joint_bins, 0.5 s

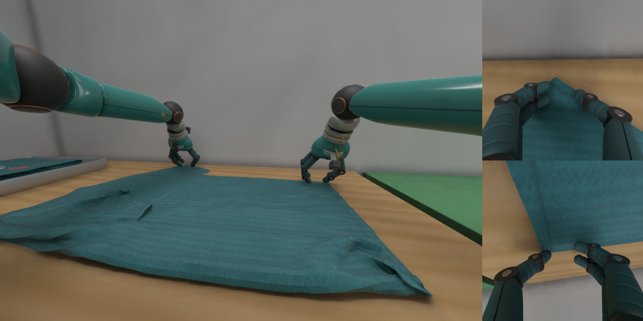R joints 94 20 -45 51 47 -69 -56, 733 7 20, 46 19 -87, -21 97 10, 34, tips 0 -26 146, 12 26 147, -12 25 146. L joints 84 63 -56 50 -117 55 -68, 741 505 21, 52 24 -82, 21 -97 -15, 36, tips 0 27 145, 12 -26 146, -12 -26 146. Torso joints 399. Base. Head 22 12. Camera 183 35 179, 91 37 -21, 38 -93 0

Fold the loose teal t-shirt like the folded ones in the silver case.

126 129 131 129 131 131 128 35 128 131 128 128 125 128 128 125 128 129 127 124 129 121 129 132 44 128 125 128 128 131 128 128 131 128 128 128 128 128 128 128
